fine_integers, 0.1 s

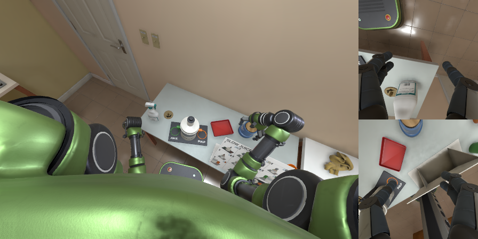R 424 -320 317, -1 -9 -100, -67 -74 8, 91, tips 0 -55 146, 12 54 147, -12 53 147. L 319 398 125, 0 0 -100, 15 99 0, 103, tips 0 60 146, 12 -60 147, -12 -60 147. Base. Camera 92 14 964, 43 10 -90, 22 -97 0
42386,-31960,31677,28456,-11017,294,9129,0,-5475,14586,1151,5385,14677,-1151,5344,14692,31907,39774,12529,2403,31297,-33,10312,0,6038,14553,1151,-6004,14672,-1151,-5963,14677,0,0,0

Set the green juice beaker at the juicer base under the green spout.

41644,-39586,29702,28038,-11572,573,9134,0,-5503,14583,1152,5422,14673,-1151,5381,14689,31894,39776,12528,2403,31300,-38,10352,0,6064,14548,1151,-6014,14678,-1151,-6030,14664,-2,-11,2
